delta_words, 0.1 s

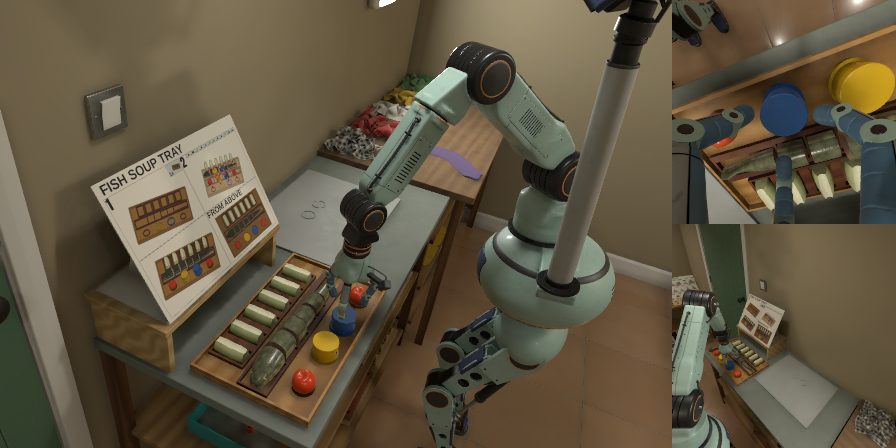R 114 792 854, -1 100 0, -97 -1 -26, 64, tips 0 -40 146, 35 20 146, -35 20 146. Base. Camera 885, 6 56 83, 99 -11 0

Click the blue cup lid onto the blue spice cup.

R right 5 up 58 away 3 ccw 1 open 1i500500500m500500500
